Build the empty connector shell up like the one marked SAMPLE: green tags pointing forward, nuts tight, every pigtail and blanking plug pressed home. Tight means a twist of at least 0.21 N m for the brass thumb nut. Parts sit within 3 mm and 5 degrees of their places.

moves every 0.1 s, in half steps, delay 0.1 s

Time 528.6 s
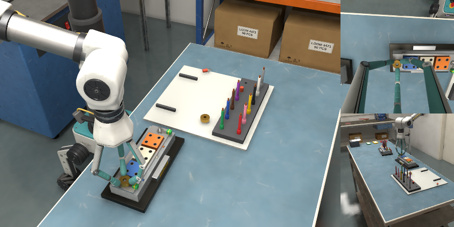C542 R464668384500600500586500551021t500483699i515507699m485510699e384562420

R500498502500628500500i490497497
R498496501500628500500
R500496502500628500500
R498498501500628500500
R497498503500630500500i488497496m510491496
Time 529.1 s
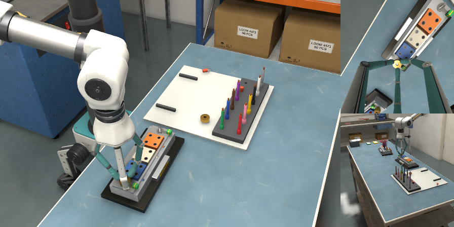C542 R464668384500600500592500461021t500483699i515508699m485510699e384563420

R497498503500630500500e504504501
R497498503500630500500i487497496m511490496
R497496503500628500500t500508498i485495495m512489495
R497498503500628500500t500509498m513489495
R497498503500628500500t500505499i489498497m508491497
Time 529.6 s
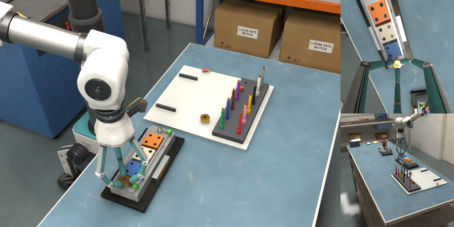C542 R464667384500600500521500402020t500484699i514508699m486510699e384564420

R497500503502628500500
R497502505502628500500t500504499i493495498m508495498
R497502505502628500500t500505498i492495497m510494497e501508502
R499502506500628500500t500507498i490494496m511493496
R499502506500628500500i488495496m511492496
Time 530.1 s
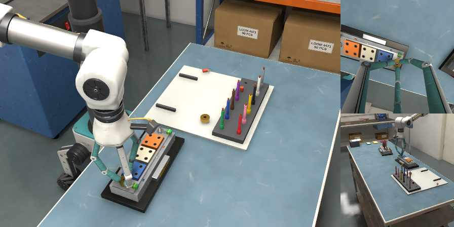C542 R464667384501600500433501426014t500487698i514505698m489508699e384566421

R499502504500622500500
R499502504502588500500
hold
R500502502500516500500
R500498502500494500500
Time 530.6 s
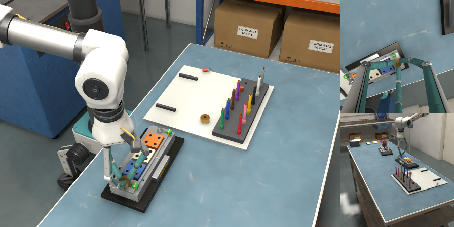C542 R464667384501600501402501482015t500487698i515503698m492511699e383567421

hold
R500498502500492500500
hold
hold
R500496502498482500500m508490496
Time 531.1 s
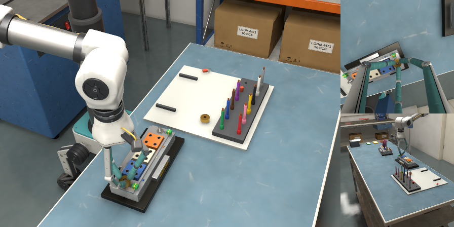C542 R464667384501600501402501479015t500487698i515504698m491510699e383567421

R500494502498460501500t500502499i492501498m502494498
R499494504498422501500t500495501i500505500m494499500
R501494504500390502500t500491501i505506501m492502500
R501494504500368500500t500491501i507505501m492504501
R500494502500360500500
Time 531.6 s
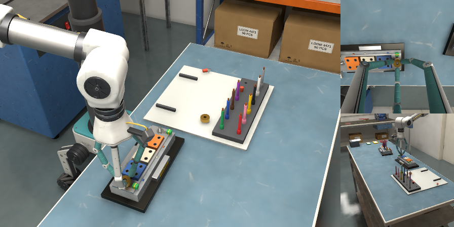C542 R464666384500600500430500429029t500479699i518510699m482510699e383566421

R500496502500358500500t500499500i501501500
R499496504500358500500e505490495
R499498504500356500500t500501500
R499496504500356500500
R497498503500356500500
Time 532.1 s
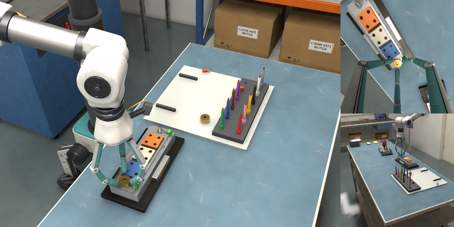C542 R464666384500600500527500404031t500478699i519511699m481511699e384564420

R500496502500358500500
R500496502500358500500
R500498502500366500500
R499504504500404500500
R499508504500448500500e508500500
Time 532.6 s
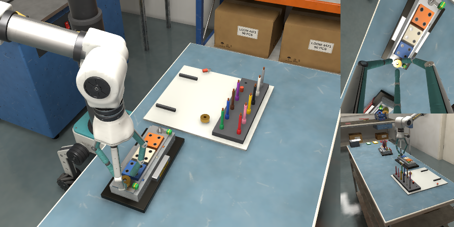C542 R464667384500600500595500469031t500478699i519511699m481511699e384564420

R499510504
R500508502
R499506504
hold
hold
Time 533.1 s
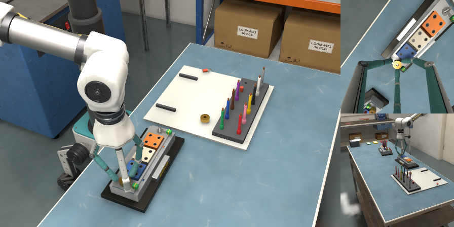C542 R464669384500600500597500477031t500478699i518511699m481511699e385564420

Rt500504500i497498501m504497500
hold
Rt500504500m504497500
R498500501t500499500i496498500m501500500
Rt500499500i495497500
Rt500507498i492496497m509495497
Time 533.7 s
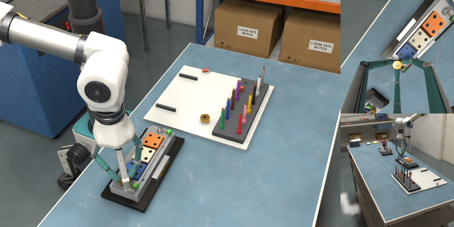C542 R464669384500600500597500477024t500482699i516509700m483510700e385564420

Rt500519494i478488491m523487491
Rt500526490i468482484m533481484
R500496502500504500500t500520493i474485488m527484488
R500496502500512500500t500519493i474486488
R500496502500518500500m527483488
R500496502500522500500
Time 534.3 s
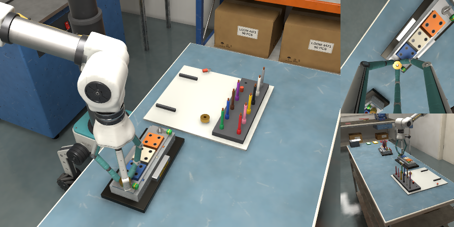C542 R464669384500600500597500475020t500484698i514507699m485510699e385564420

R500496502500524500500i473488488
R500496502500524500500
R499496504500524500500t500522492i468488486m528479486
R499496504500524500500t500525490i463487483m531476483
R499496504500524500500t500527489i459486481m533474481
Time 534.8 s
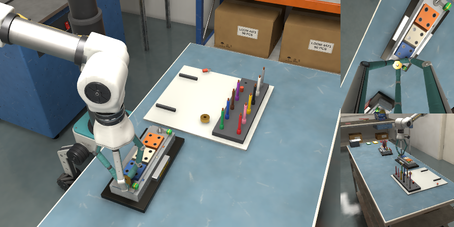C542 R464669384500600501590500457020t500485698i516505699m487511699e384564420

R499496504498524500500i459487481m533472481
R499496504498522500500i458488481m531471481
R500496502500516500500i457490480m531470481
R500496502500512500500
R500496502500510500500i457491481m530469481
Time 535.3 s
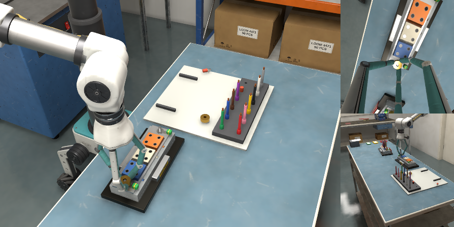C542 R464669384501600500583500445019t500485698i516504699m488512699e384564420

R500496502500510500500
R500496502500508500500i457493481m530468481
R500496502500508500500
R500496502500508500500i456494481m529467481
R500496502500510500500
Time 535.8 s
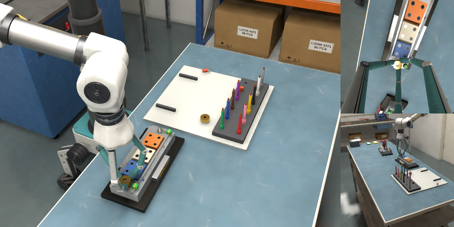C542 R464669384501600500580500440019t500485698i516505699m488512699e384565420

R500496502500510502500t501526489i455495480m529466480
R500496502500510502500
R500496502498510500500
R500496502498510500500t501526489i455496480
R498496501500510500500
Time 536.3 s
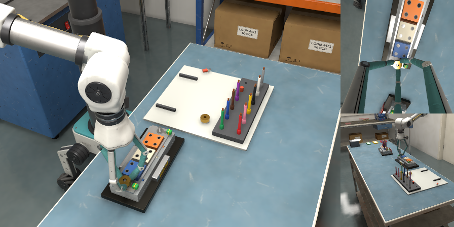C542 R464669384500600500577500436019t500485698i515505699m487511699e385565420

R500496502500510500500t501526489m529466480
R500496502500500500500
Rt501526490i454497480m529465480
hold
hold
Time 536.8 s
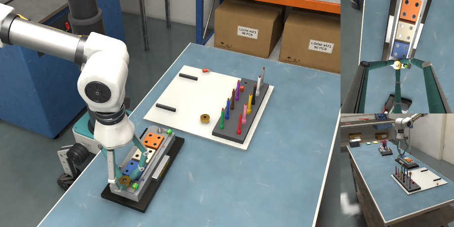C542 R464669384501600500576500434020t500485698i514507699m486510699e384565421

hold
Rt501523491i463493484m528472483
Rt500510497i488494496m511488495
Rt500500499i504497501m499500500
R497498503t500499500i505497501m499501500
Ri505497501m498501500
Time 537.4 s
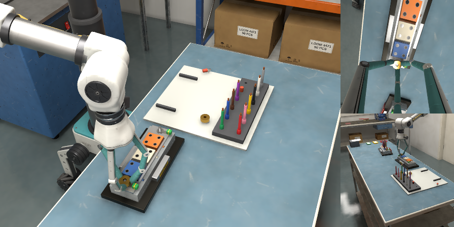C542 R464669384501600500575500434023t500482698i512512699m485511699e384565420

Rt500499500i504498500m498501500
Rt500496500i505500500m496502500
Rt500491501i509503500m493503500
Rm494502500
Rm496501500
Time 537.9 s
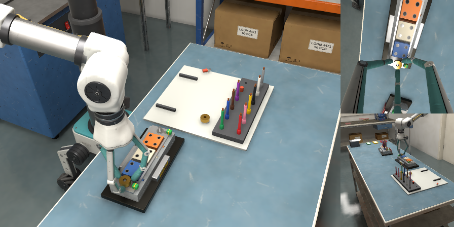C542 R464669384500600500575500434034t500477699i520512699m480513699e384565420

R501496504
R503480505t500499500
R504460509i504501501
R520448528i504501501
R540450555500498500500i500501500
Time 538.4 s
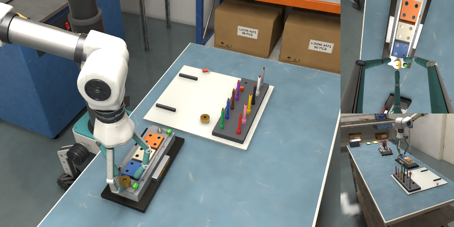C542 R464666385500600500575500434044t500472699i525514700m476514699e383563420

R566466584500496500500
R582484602i499500499
R589498615500496500500i499499500
R591508617500496500500
R593514617500494500500e575542514
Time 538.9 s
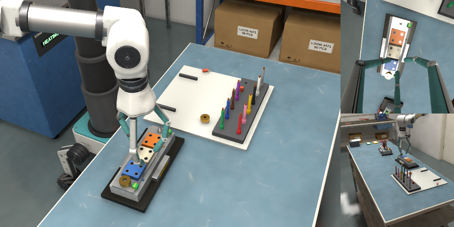C542 R479661403500600500577500436043t500472699i525514699m476514699e392569421

R593518617
R591520615500496500500
R591520615500496500500
R591524617500496500500
R589526615498496500500
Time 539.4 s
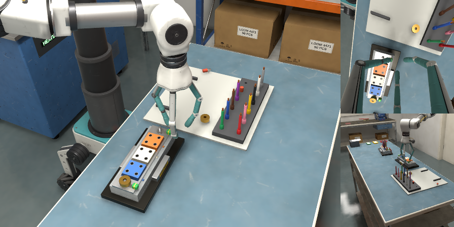C542 R499665427500600500579500438043t500472699i524514700m476514699e411579427

R583530607498496500500
R572532592e576532541
R550534566
R526536537
R507530514
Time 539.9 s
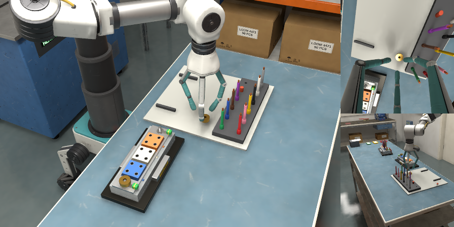C542 R515672446500600500580500440043t500472699i524514700m476514699e425585434

R499520506
R500510502
R500504502500498500500
hold
hold
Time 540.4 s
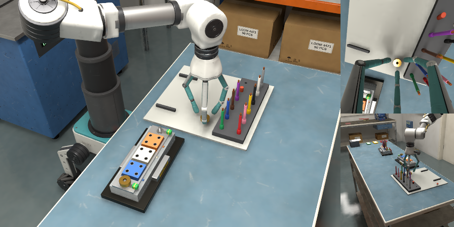C542 R516677447500600500580500440043t500472699i524514700m476514699e426587436

hold
R499508504t500504500i496498500m504498500
R499516504500498498500i495497500
R499518504t500504500i495497500m504498500
Rt500504500i495497500m504497500
Rt500504500i495497500m504497500
